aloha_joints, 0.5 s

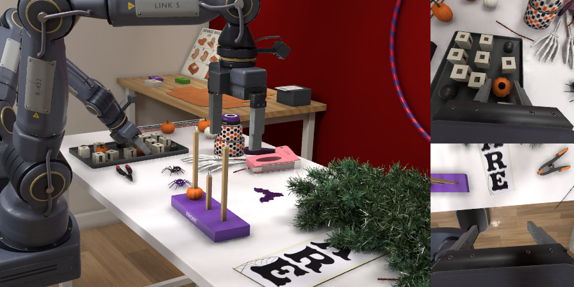R joints -3 1 -36 75 -16 93 -36, 321 -500 303, 0 0 -100, 0 -100 0, 110. L joints 46 35 33 110 -114 19 78, 552 341 25, 64 3 -76, 4 -100 0, 47. Torso joints 503. Base. Camera -254 -1316 571, 53 80 -27, 84 -54 3
[0.795, 0.614, 0.582, 1.926, -1.993, 0.339, 1.357, 0.43, -0.046, 0.021, -0.633, 1.306, -0.278, 1.618, -0.627, 1.00, 0.503, 0.000, 0.000, 0.000]

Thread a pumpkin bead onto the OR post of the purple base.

[0.790, 0.612, 0.579, 1.924, -1.983, 0.338, 1.351, 0.37, -0.046, 0.021, -0.633, 1.306, -0.278, 1.618, -0.627, 1.00, 0.503, 0.000, 0.000, 0.000]
